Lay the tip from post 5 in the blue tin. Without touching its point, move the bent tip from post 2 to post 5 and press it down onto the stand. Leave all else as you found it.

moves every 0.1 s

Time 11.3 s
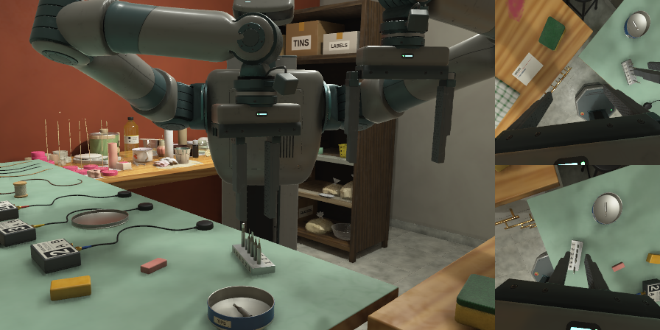C510 R506550413500600499406500467036e426475441 L562528419500600500400500496128e634475462

hold
hold
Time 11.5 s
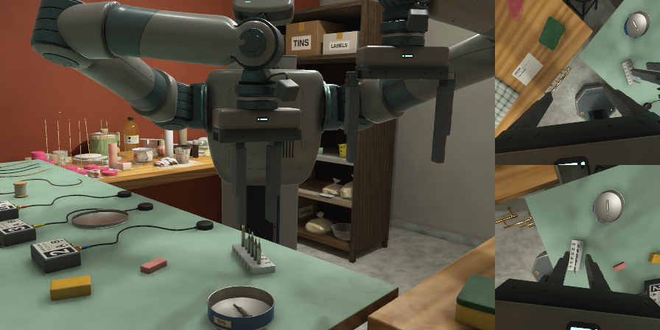C510 R507551413500600500405500467039e426476440 L562528419500600500400500496128e634475462

hold
hold
hold
R499500501
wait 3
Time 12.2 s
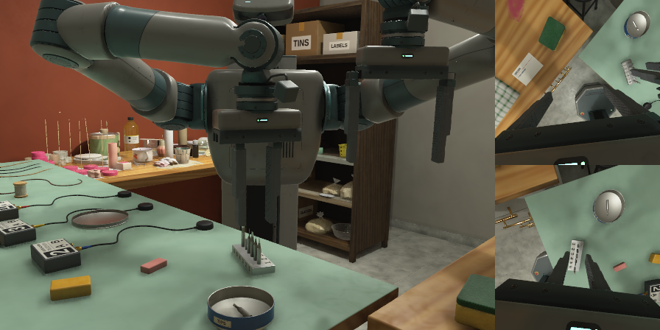C510 R506552413500600500405500467039e426476440 L562528419500600500400500496128e634475462

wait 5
R499507501500500500489
R499516501500500500481
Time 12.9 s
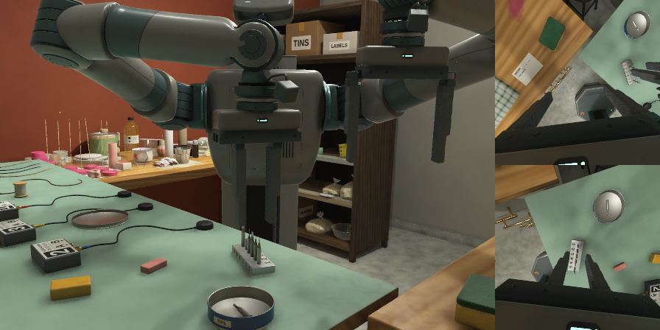C510 R506552413500600500405500467029e426477440 L562528419500600500400500496128e634475462

R499524501e501512496
R499526501500500500496
